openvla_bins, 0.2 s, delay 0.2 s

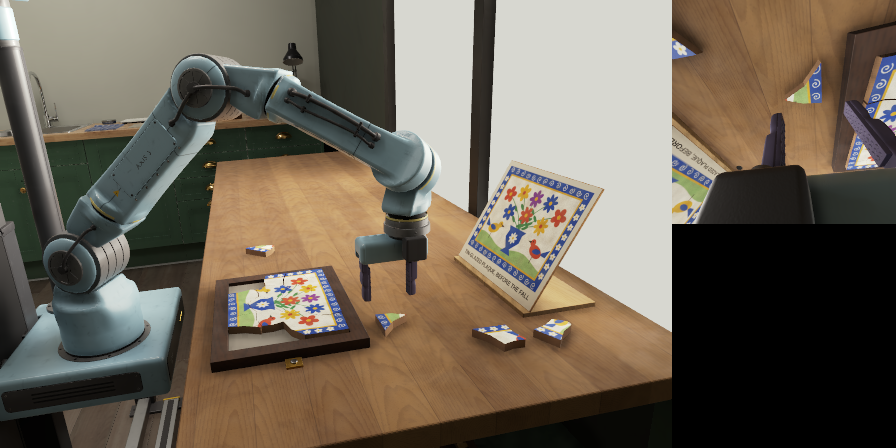R 112 98 773, 5 95 30, -98 11 -19, 60. Base. Camera 397, -5 -95 -30

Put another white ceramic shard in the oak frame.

130 143 132 128 128 128 189 128 128 128
